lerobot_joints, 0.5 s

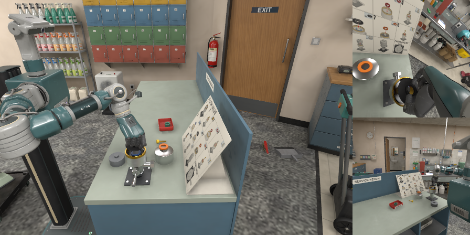R joints 97 59 -89 110 71 -95 88, 525 -242 174, -16 15 -97, 75 -62 -22, 16, tips 17 24 107, 17 67 108, 6 45 64, -10 42 57, -22 41 52. Torso joints 692. Base. Camera 699 -909 648, 0 89 -46, 100 0 -1
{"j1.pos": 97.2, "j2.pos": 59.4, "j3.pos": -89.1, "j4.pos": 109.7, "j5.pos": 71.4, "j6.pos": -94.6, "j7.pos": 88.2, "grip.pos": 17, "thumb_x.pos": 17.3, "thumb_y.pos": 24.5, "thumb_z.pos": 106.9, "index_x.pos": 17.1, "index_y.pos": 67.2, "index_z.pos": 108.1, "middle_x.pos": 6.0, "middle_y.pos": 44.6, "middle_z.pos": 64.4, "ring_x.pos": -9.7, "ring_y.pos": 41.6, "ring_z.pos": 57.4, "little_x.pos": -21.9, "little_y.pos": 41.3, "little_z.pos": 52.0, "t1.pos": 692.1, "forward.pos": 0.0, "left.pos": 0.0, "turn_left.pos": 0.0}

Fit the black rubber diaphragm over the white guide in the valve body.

{"j1.pos": 95.5, "j2.pos": 59.8, "j3.pos": -89.4, "j4.pos": 109.9, "j5.pos": 69.9, "j6.pos": -92.7, "j7.pos": 89.0, "grip.pos": 1, "thumb_x.pos": 17.0, "thumb_y.pos": 27.1, "thumb_z.pos": 105.3, "index_x.pos": 18.5, "index_y.pos": 62.2, "index_z.pos": 106.6, "middle_x.pos": 6.0, "middle_y.pos": 44.6, "middle_z.pos": 64.3, "ring_x.pos": -9.8, "ring_y.pos": 41.7, "ring_z.pos": 57.2, "little_x.pos": -21.4, "little_y.pos": 40.9, "little_z.pos": 52.4, "t1.pos": 692.0, "forward.pos": 0.0, "left.pos": 0.1, "turn_left.pos": 0.0}
